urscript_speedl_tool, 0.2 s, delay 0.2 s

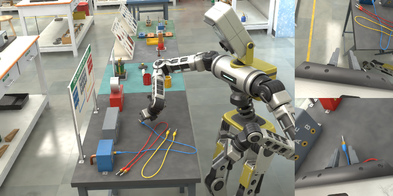R -76 1041 1769, -39 74 56, 82 0 57, 28. L 224 923 1182, -62 77 15, 24 1 97, 28. Base. Camera 1088, -3 46 89, 100 6 0

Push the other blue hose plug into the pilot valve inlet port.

speedl(in_tool([-0.008, -0.004, 0.068, 0.00, 0.00, 0.00]), a=5) # right
rq_move(190) # right
speedl(in_tool([0.000, 0.000, 0.000, 0.00, 0.00, 0.00]), a=5) # left
rq_move(190) # left
set_base([0.000, 0.000, 0.00])
